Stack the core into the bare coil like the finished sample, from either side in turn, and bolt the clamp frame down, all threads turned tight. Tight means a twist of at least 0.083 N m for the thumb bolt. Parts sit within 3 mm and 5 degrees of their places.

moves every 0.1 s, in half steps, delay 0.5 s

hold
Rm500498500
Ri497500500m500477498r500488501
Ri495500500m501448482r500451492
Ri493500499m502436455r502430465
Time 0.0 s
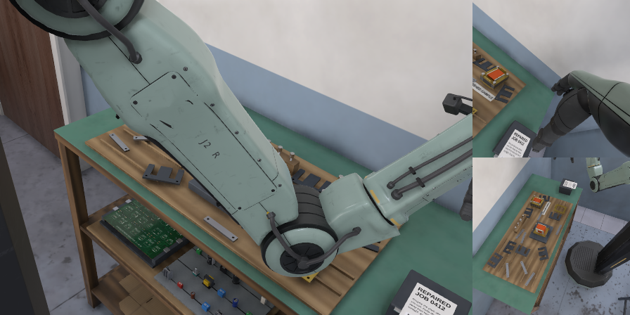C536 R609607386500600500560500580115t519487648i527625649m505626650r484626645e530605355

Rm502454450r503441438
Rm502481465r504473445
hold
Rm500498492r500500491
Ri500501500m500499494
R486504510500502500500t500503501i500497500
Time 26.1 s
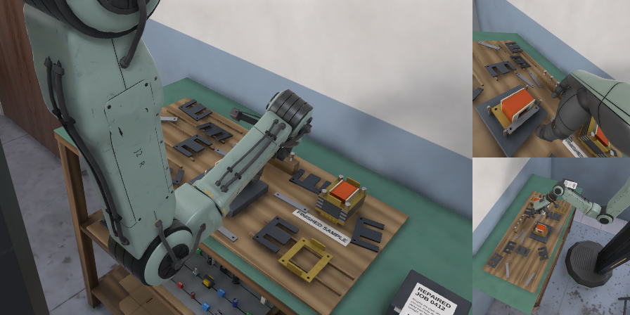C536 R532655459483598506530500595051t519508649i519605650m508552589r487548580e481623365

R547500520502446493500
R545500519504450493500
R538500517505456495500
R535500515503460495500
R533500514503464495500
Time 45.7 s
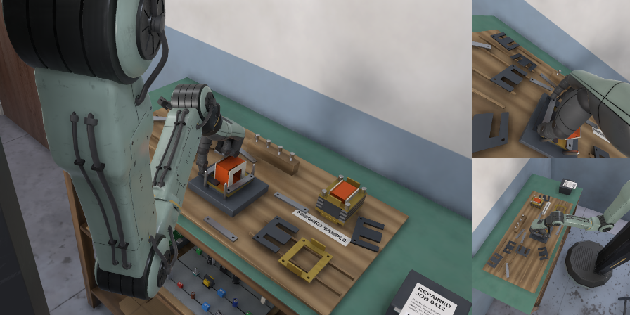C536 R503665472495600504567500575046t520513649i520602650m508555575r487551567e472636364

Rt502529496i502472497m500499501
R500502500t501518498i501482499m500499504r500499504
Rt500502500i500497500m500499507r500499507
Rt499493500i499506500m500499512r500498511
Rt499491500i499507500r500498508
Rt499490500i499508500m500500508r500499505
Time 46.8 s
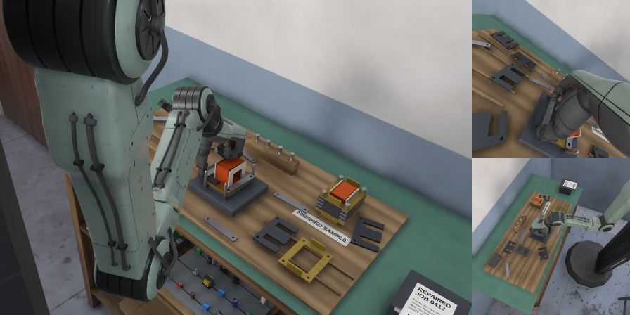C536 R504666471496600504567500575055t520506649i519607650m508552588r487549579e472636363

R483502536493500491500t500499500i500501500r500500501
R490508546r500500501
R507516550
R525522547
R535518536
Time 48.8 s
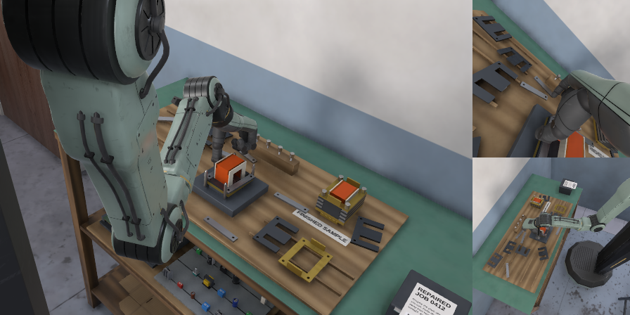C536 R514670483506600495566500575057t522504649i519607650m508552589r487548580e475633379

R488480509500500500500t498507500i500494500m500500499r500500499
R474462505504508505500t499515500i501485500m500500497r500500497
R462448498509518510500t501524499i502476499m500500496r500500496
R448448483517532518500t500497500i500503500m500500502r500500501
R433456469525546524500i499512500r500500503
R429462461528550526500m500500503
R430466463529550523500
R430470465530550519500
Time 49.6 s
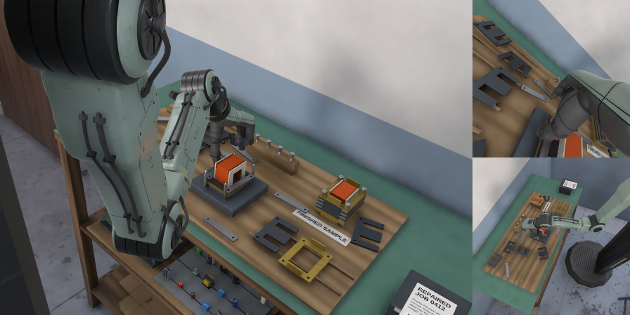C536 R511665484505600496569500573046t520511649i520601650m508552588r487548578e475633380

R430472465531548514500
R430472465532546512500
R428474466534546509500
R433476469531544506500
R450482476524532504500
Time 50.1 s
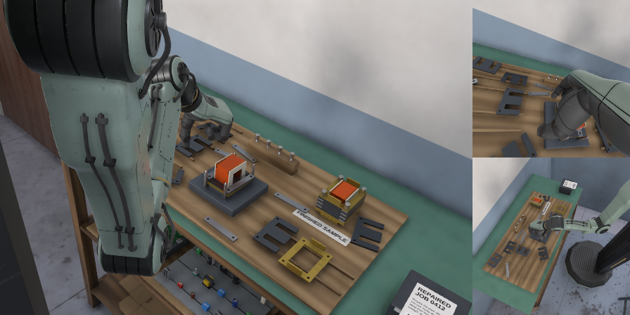C536 R493652477489597522592502540050t520509649i520604650m508552590r487548580e470635372

R468490488515520502500
R484496496506510500500
hold
R500500500
hold
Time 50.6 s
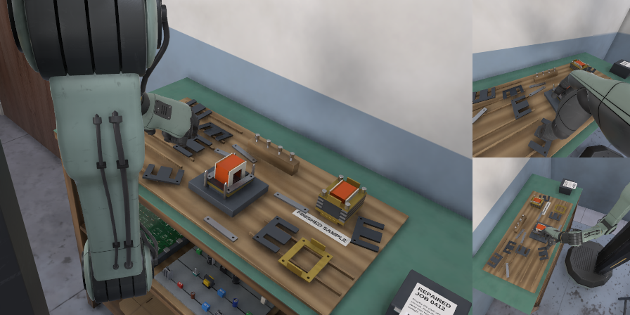C536 R475645470496585552600504501051t520508649i520604650m508552590r487548580e466636362

R500502500
R500512500e500510500
R500526500e500526500
R500540500e500538500
R500550500e501542498
R500550500e501542496
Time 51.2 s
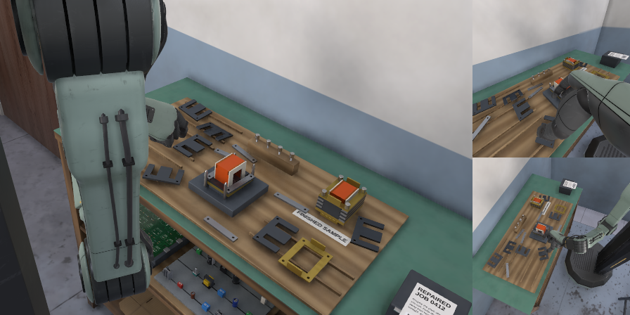C536 R470642468503579561599506488051t520508649i520604650m508552590r487548580e465636362

R500542500e500540500
R500538500e500540500
R500538500e500540500
R500540500e500540500
R500538500e500540500
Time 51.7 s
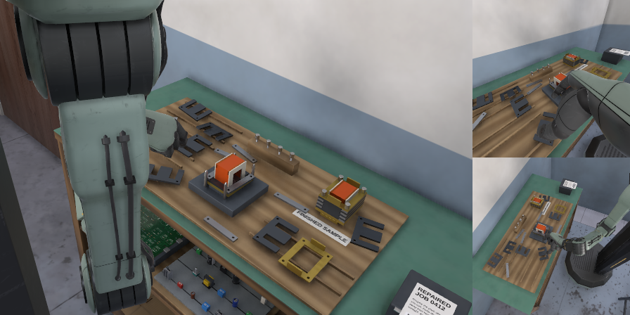C536 R470651468503580561599506488051t520508649i520604650m508552590r487548580e465644362

R500532500e499540504
R500518500e498532507
hold
hold
hold
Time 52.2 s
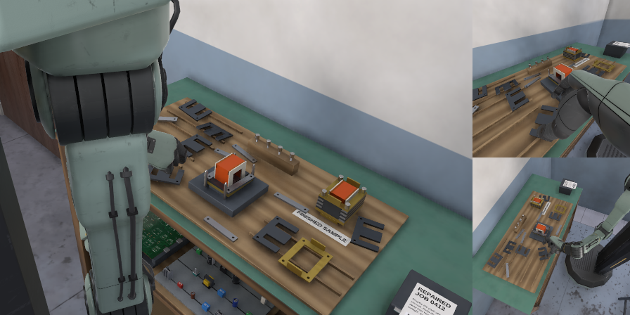C536 R470663468503579561599506488051t520508649i520604650m508552590r487548580e465655361

hold
hold
R502514499499500502500
R502526501
R502530501499500502500
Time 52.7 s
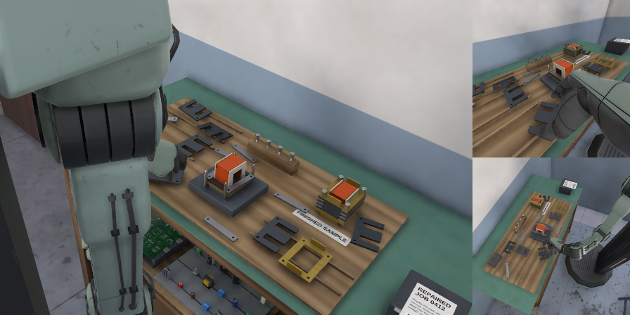C536 R470667468503579561599506488051t520508649i520604650m508552590r487548580e465661362

R502530499
R500526500498500501500
R499520498
R499512498
R499508498
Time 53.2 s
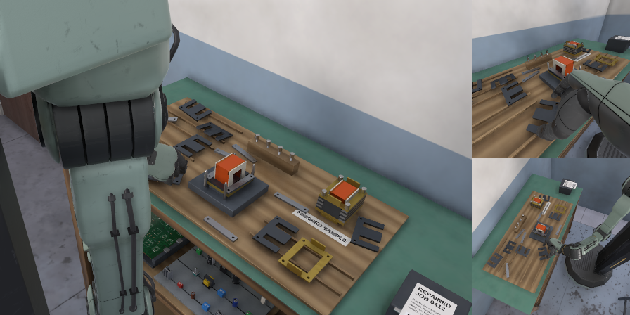C536 R470671468502580560599507488051t520508649i520604650m508552590r487548580e466661361

R500508500
Rt498500499
Rt497500499
hold
Rt498503500i499499500
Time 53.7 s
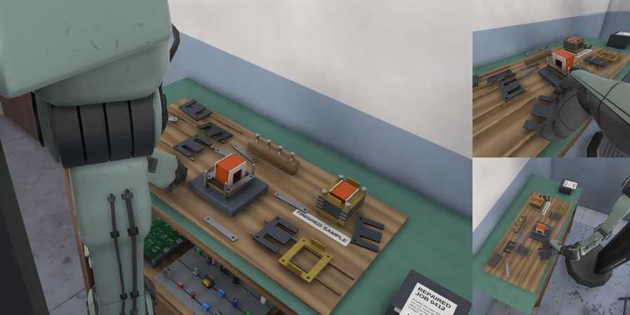C536 R470676468502580560599507488051t521508649i520604650m508552590r487548580e466662359

Rt498506501i499496500
Rt498507501i499492500
Rt498506500i499490500
Ri499496500
Rt498503500i500496500
R498508501t499514499i501486499m500500497r500500497
Rt499525497i502475497m500500496r500500496
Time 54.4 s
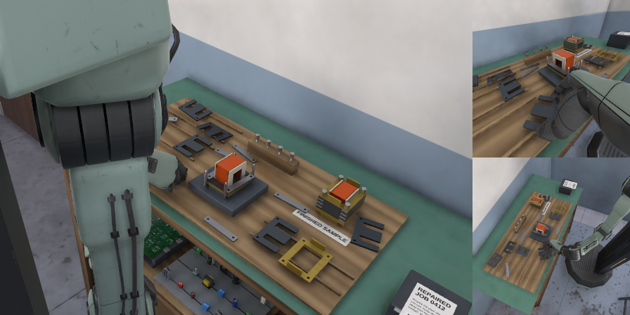C536 R470676468502580560599507488049t521510649i520604650m508552590r487548580e466662359

Rt499529496i502471496
Rt499529496m500500496r500500497
Rm500500496r500500497
Rm500500496r500500497
Rm500500496r500500497
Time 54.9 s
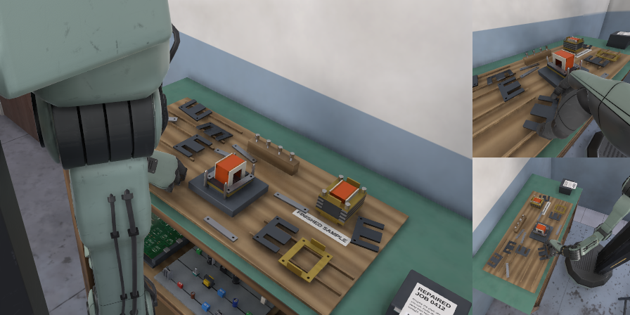C536 R470676468502580560599507488046t522511649i520600650m508552588r487549578e466662359

Rm500500496r500501497
R498504501
R498500501m500501497r500501497
R500494500
R500488500
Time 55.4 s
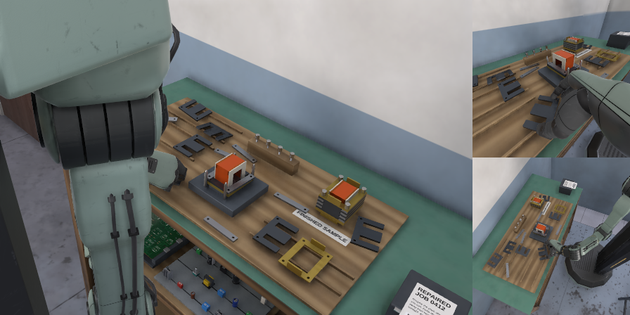C536 R470676468502580560599507488046t522512649i520600650m508552582r487549573e466662359

R500484500m500501499r500502498
R500486500
R500490500
hold
hold
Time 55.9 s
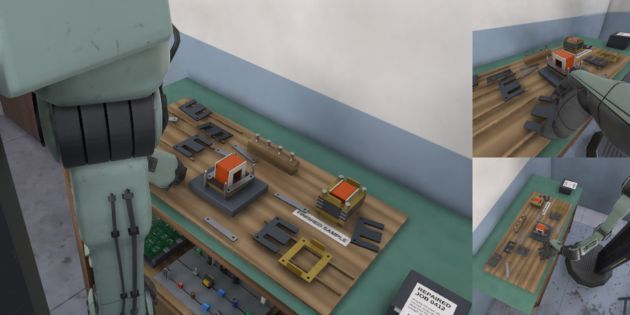C536 R470675468502581559599507488046t520512649i520600650m508553577r487550569e466662360

hold
R500496500
R500484500e501484498
R499468498e501468498
R499456498e500460500
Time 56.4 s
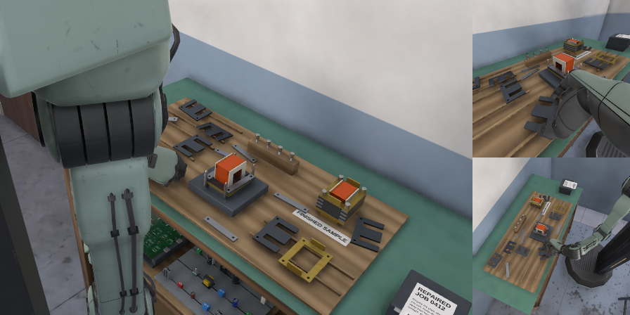C536 R470673468501581559599507488047t520512649i520600650m508554576r487552567e466662361

R500448500e499460504
R500452500e499460502
R500458500e500460500
R500462500e501460498
R500460500e501460498
R500460500e501460498
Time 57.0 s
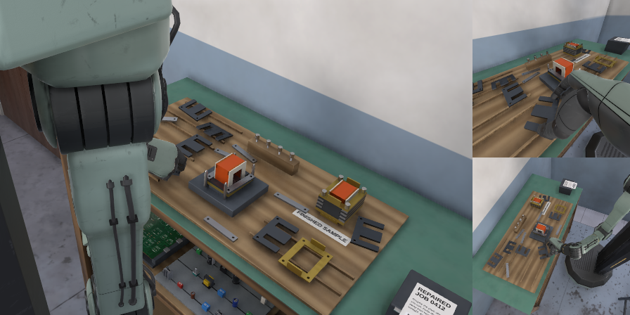C536 R470666468502581559599507488047t520512649i520600650m508554576r487552567e466656361

R500460500e501460498
R500470500e503460495
R500484500e502474493
hold
hold
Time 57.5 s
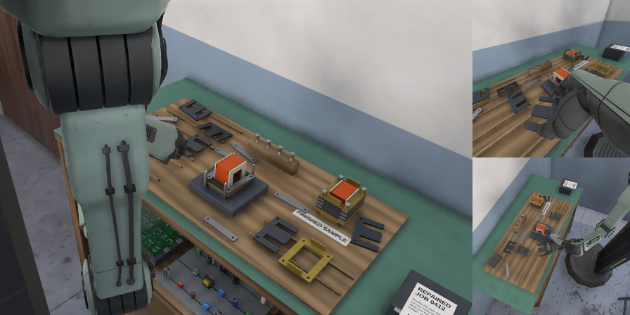C536 R470654468501581559599507488047t520512649i520600650m508554576r487552567e466644361

hold
hold
R528498503502490499500
R556500507504480499500
R572500507504474499500
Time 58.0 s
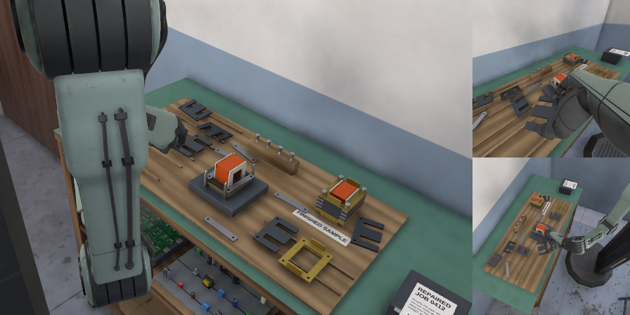C536 R470648468501581559599507488047t520512649i520600650m508554576r487552567e466636361

R577500508506472498500
R576498506508472498500
R570498499505474496500
R565498495505476496500
R565498495508476498500
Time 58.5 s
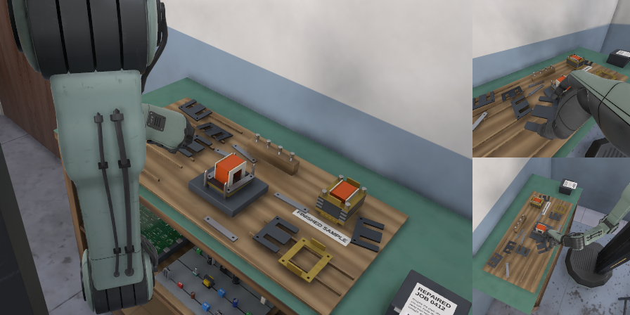C536 R474648469499580560600507493047t520512649i519600650m508554576r487552567e468637357

R564498491508476498500
R560500484506478498500
R557500480506478498500
R556500478506478498500
R557500474504478499500
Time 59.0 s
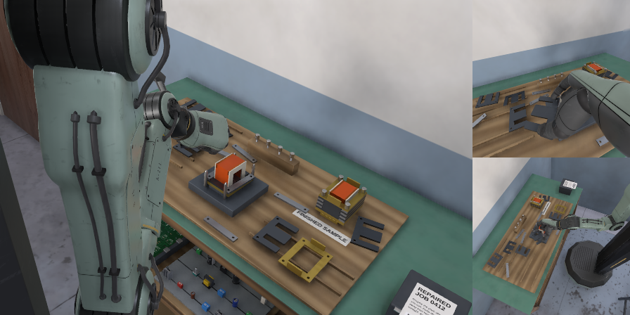C536 R493649470483578560598506520047t520512649i519600650m508554576r487552567e469637346

R554500469504478499500
R553500465506478500500
R552502463504476501500
R552506457504474501500
R553510452504474501500
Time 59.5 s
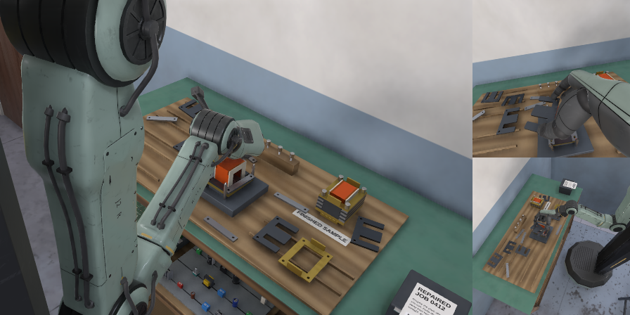C536 R510649466468575558589504544047t520512649i519600650m508554576r487552567e465637344

R547522454504476501500
R537544461502480499500
R524554473500486500500
R511546489
R501532498
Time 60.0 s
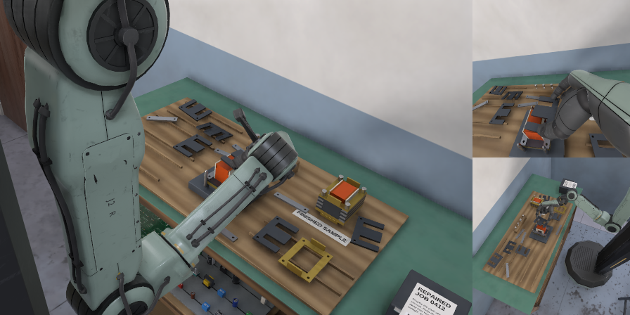C536 R524650455455572552576501564047t520512649i519600650m508554576r487552567e467637350

R498514501500500500500
R500502500
hold
hold
R495506504501500502500
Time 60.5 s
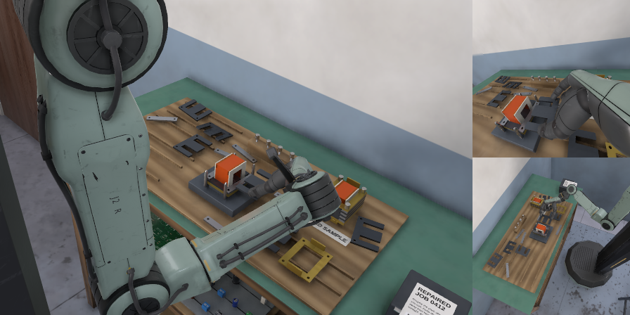C536 R533660446446571546565500576047t519512649i519600650m508554576r487552567e472637353

R488512508504500505500
R483512513
R481508515503498503500
R481504515
R482500517
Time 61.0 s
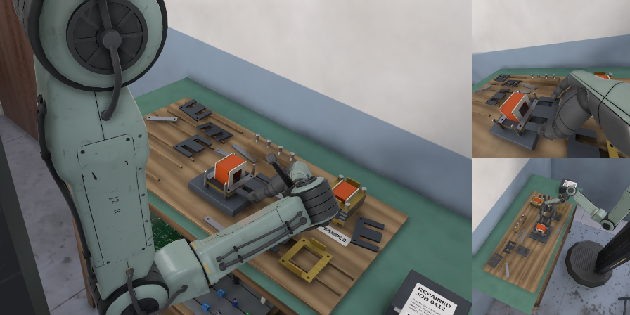C536 R533662446446571546565500576047t519512649i519600650m508554576r487552567e472637353

R480498518
R480500516
R481500514
R485500512
R490502509
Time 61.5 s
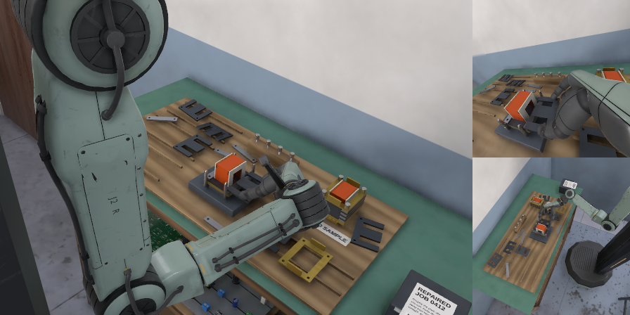C536 R528665449444568547564500577047t519512649i519600650m508554576r487552567e471637352

R495502504
hold
hold
R500500500
R500502500t502520498i502479498m500499503r500499503
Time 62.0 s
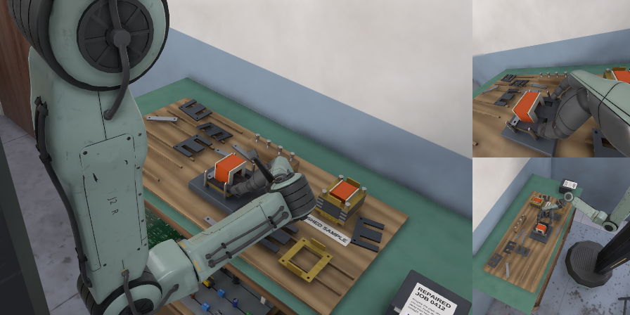C536 R523665454444568547564500576047t519512649i519600650m508554576r487552567e469637351

Rt501505500i501495500m500498509r500497507
Rt500494500i500506500m500499508r500499509
Rt500492500i500508500m500500507r500499507
Rt500491500i500509500m500500506r500499506
Rt500496500i500503500
R503498497499500498500t500500499
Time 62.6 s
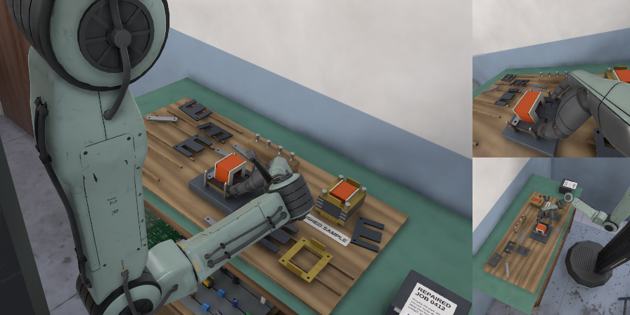C536 R523666455444568547565500576047t519512649i519600650m508554577r487551568e469637351

R507494496496502495500t500501500
R519494493488502487500
R529496494482502478500
R535500505476502473500
R536508519474502472500
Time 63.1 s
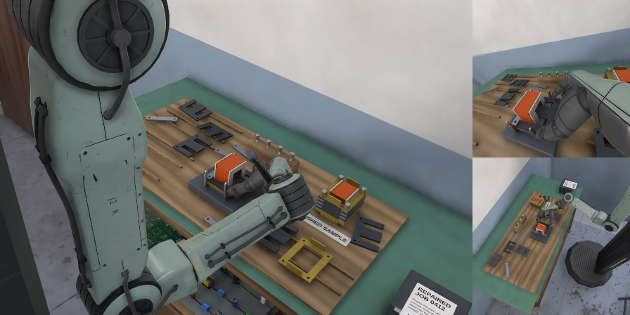C536 R523666455444568548564500576058t520504649i520609650m508552588r487549578e469637351

R531510531479502475500
R518510535484500480500
R504506528490500486500
R493502521
R491502511
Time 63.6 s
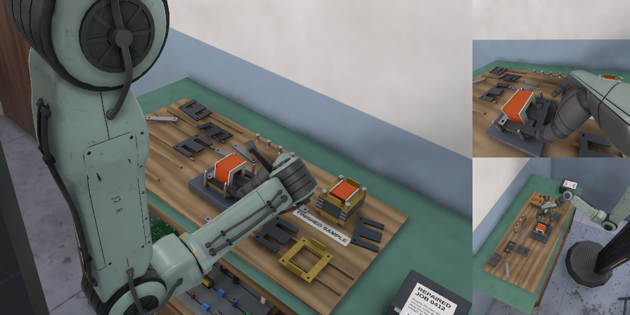C536 R529666453456581538566500575057t519504649i520608650m508552589r487548580e471637353

R493500506
R497500503
hold
hold
R501486498497500497500i500501500
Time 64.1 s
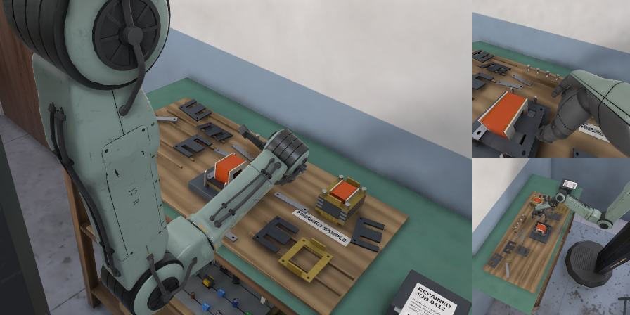C536 R534668460469591527566500575057t519504649i520608650m508552589r487548580e476636359

R503472497493496491500t500504500i500497500
R500458508491484488500
R494448522490470486500
R486448539492454488500
R477454552494440493500t500508500i500493500m500500498r500500498
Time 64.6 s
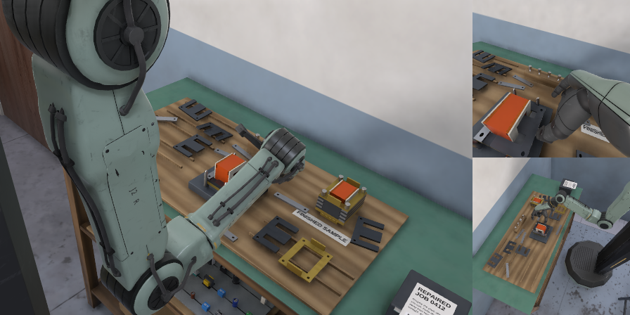C536 R533668461470591527566500575057t519504649i520608650m508552589r487548580e476636359

R472464557496434495500t500501500i500499500m500500501r500500501
R472474557498434494500t500504500i500497500m500500499r500500499
R472486557500432494500t500496500i500503500m500500501r500500501
R470496558501432496500
R470510556501434496500
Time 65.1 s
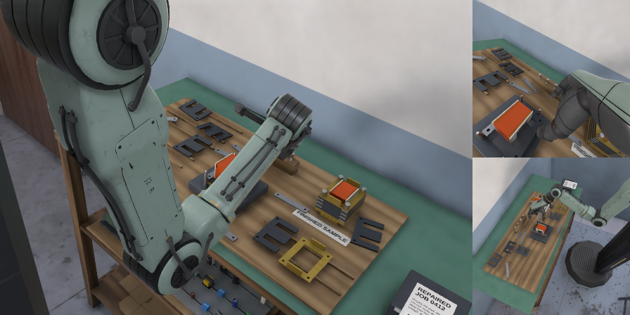C536 R531656467475596512543499590052t519508649i520605650m508552589r487548580e483635367

R472520555503436495500
R473530551503440495500
R475536544503446497500
R478538539505452496500
R480534534505458496500
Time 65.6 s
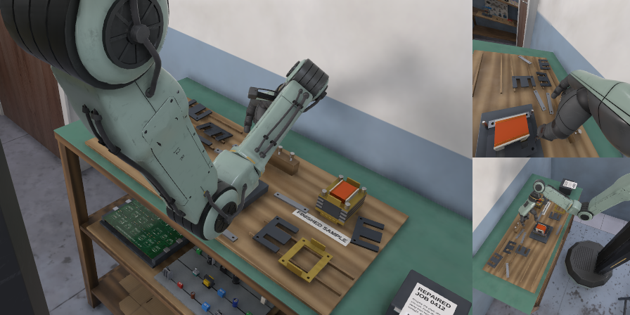C536 R523652482479598495480500598050t519509649i520604650m508552589r487548580e497626388

R482532532503464497500
R485530529503466497500
R487526522504472499500
R492518515504480499500
R496508507
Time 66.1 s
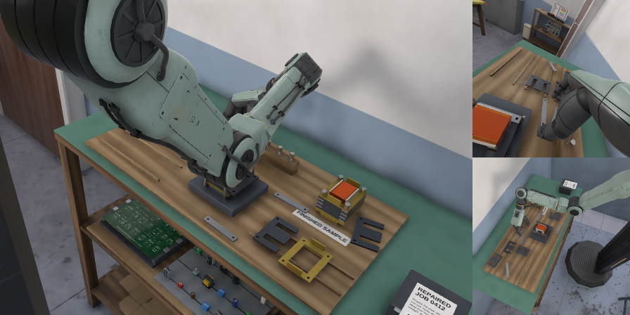C536 R517661494488599488432500574051t519508649i520604650m508552589r487548580e504613407

hold
R500500500
hold
hold
R498518501
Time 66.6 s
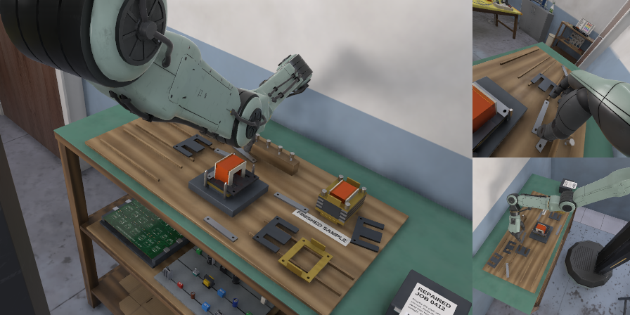C536 R514668501492599488415500553051t519508649i520604650m508552589r487548580e507601420

R498536501499498498500
R498538501
R501530502
R501520502
R502516499
hold
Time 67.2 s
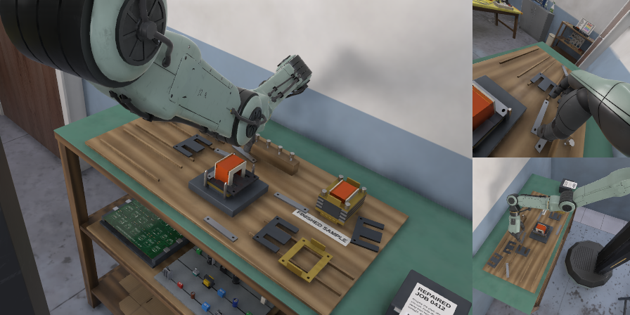C536 R514670501492599488415500553051t519508649i520604650m508552589r487548580e507600421

hold
hold
R499508498i498500500
R499500498i498500499
R500496500
